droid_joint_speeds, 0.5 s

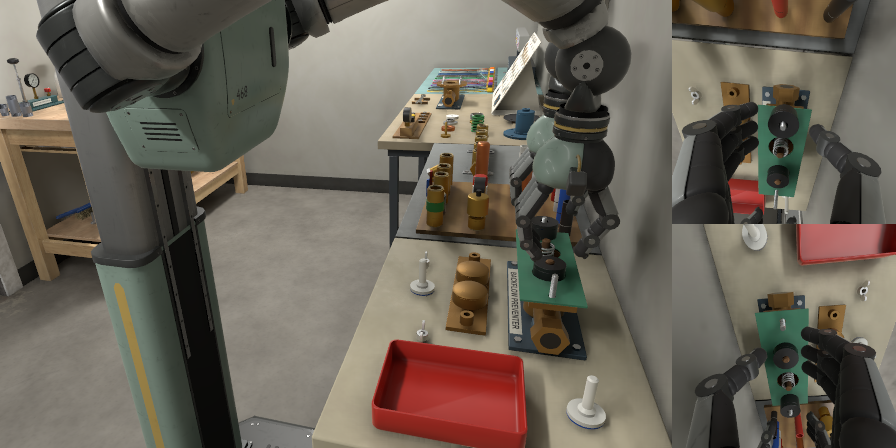R joints 116 10 -125 84 -62 29 -16, 583 -69 149, -2 1 -100, -100 0 2, 39, tips 0 -29 145, 23 28 147, 0 28 147, -23 28 147. L joints 111 17 -121 85 -68 24 -23, 583 110 134, -3 0 -100, 100 1 -3, 60, tips 0 39 145, 23 -38 147, 0 -38 146, -23 -38 147. Torso joints 764. Base. Camera 483 -725 468, -28 86 -42, 96 28 -5

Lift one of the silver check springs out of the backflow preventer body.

[-0.13, -0.42, 0.08, -0.39, -0.05, 0.09, 0.09, 0.69, 0.000, 0.000, 0.000, 0.000, 0.000, 0.000, 0.000, 0.000, 0.000, 0.000, 0.000, 0.000, 0.11, 0.31, -0.06, 0.17, -0.04, -0.04, -0.19, 0.75, 0.000, -0.032, 0.000, 0.000, 0.031, 0.000, 0.000, 0.031, 0.001, 0.000, 0.031, 0.000, 0.000, 0.000, 0.000, 0.000]
